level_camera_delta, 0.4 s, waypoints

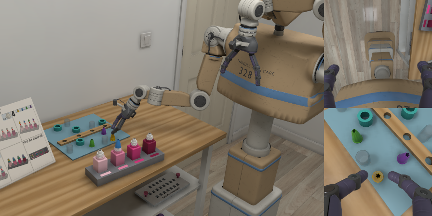R -171 904 1595, -54 84 -6, -10 0 99, 32, tips 0 -25 146, 0 24 147. L 311 464 1257, 0 100 0, -71 0 70, 126, tips 0 75 146, 0 -74 147. Base. Camera 973, 3 44 90, 100 -7 0

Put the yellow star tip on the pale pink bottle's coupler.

R500541500500501500501t500500500i500500500 L500500500 B500500500
